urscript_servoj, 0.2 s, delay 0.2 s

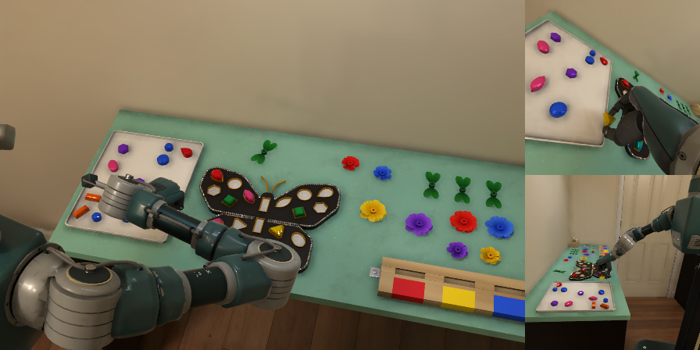R joints 55 32 -83 124 20 -96 87, 444 0 832, 3 0 -100, 100 -5 3, 13, tips 15 26 124, 15 63 125, 7 44 63, -10 41 57, -22 42 51. Torso joints 668. Base. Camera -218 -618 1967, 57 31 -76, 44 -90 -4
servoj([0.9686, 0.5531, -1.4545, 2.1692, 0.3449, -1.6770, 1.5264])
rq_move(221)
set_thumb([0.015, 0.026, 0.124])
set_index([0.015, 0.063, 0.125])
set_middle([0.007, 0.044, 0.063])
set_ring([-0.010, 0.041, 0.057])
set_little([-0.022, 0.042, 0.051])
set_torso([0.668])
set_base([0.000, 0.000, 0.0000])

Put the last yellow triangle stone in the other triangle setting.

servoj([0.9848, 0.7557, -1.3962, 2.1634, 0.4075, -1.5788, 1.5111])
rq_move(255)
set_thumb([0.016, 0.037, 0.121])
set_index([0.017, 0.053, 0.122])
set_middle([0.007, 0.045, 0.062])
set_ring([-0.010, 0.043, 0.056])
set_little([-0.021, 0.041, 0.051])
set_base([0.000, 0.000, -0.0001])
